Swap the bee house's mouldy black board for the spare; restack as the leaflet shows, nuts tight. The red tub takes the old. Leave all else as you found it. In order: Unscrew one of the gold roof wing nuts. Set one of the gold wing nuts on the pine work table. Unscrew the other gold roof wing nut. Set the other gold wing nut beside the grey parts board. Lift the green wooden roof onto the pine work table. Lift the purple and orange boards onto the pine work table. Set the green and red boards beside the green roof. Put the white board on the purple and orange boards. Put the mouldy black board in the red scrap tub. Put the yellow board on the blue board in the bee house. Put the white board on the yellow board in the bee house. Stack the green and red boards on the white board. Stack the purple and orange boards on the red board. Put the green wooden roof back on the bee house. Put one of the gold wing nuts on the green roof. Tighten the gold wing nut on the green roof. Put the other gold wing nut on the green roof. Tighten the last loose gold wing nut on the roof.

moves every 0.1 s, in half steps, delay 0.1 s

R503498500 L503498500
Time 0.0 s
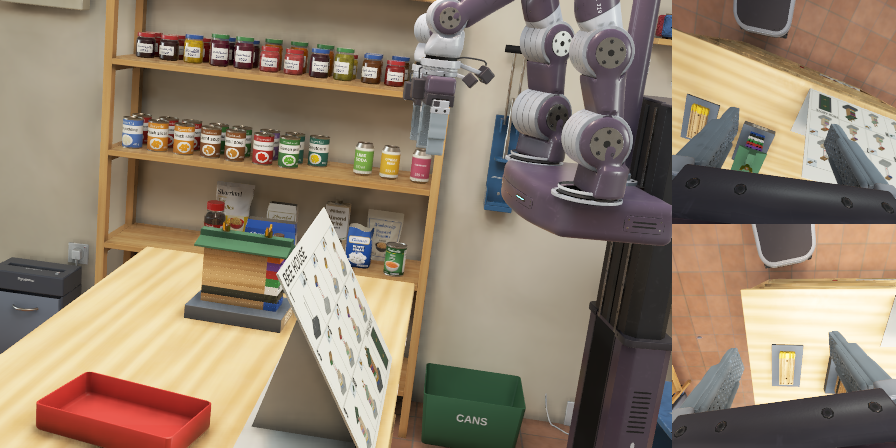C514 R552565719500600500505500400094e603470745 L549560655501600501504501400094e610468659

B500501498
B498503493
B496506487
B495509480
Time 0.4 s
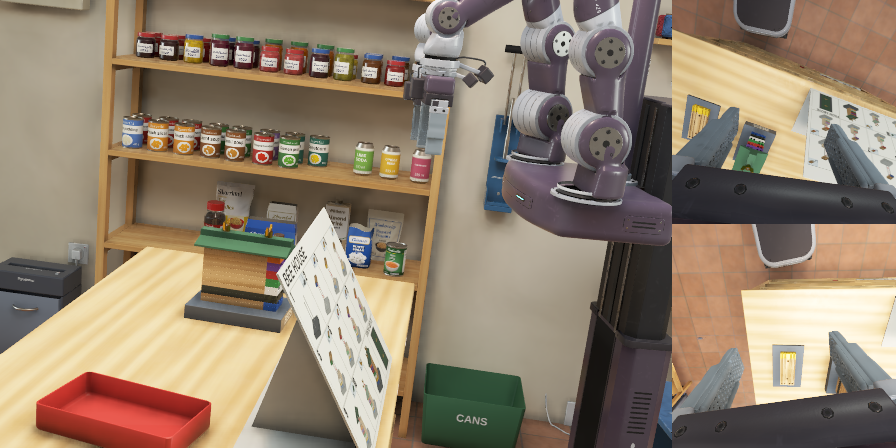C514 R553565720500600500503500400094e605470745 L549560656501600501502501400094e610468658

R504498499 L504498499 B493513473
B491516466
B490519460
B489522454
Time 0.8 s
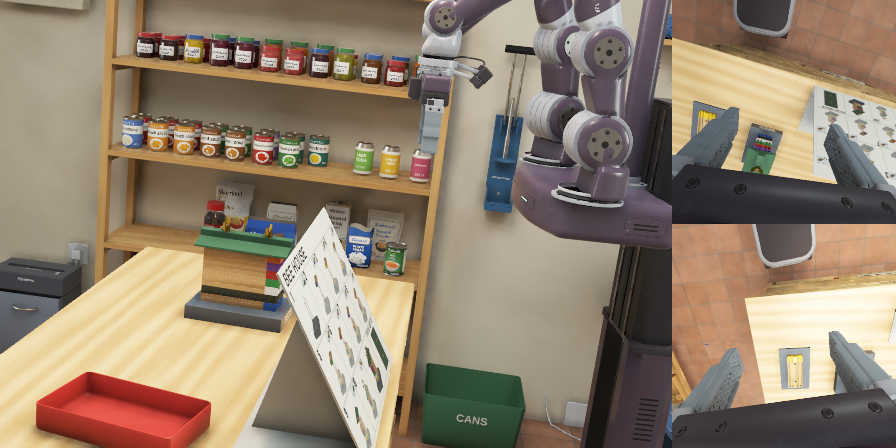C514 R558565722500600500494500400094e612470741 L548559659501600500493501400094e609468655

B488525447
B486527442
B485530437
B484532432
